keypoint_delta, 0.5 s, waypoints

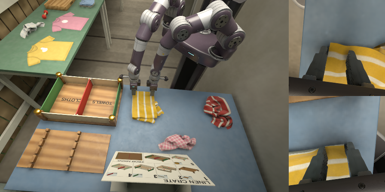R -27 819 586, 0 100 -5, -1 5 100, 38. L 108 819 584, 0 100 -5, 0 -5 -100, 38. Base. Camera 1644, 5 83 55, 100 -6 0

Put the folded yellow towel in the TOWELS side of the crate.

R501502501501500500501500500 L500502500 B500500500
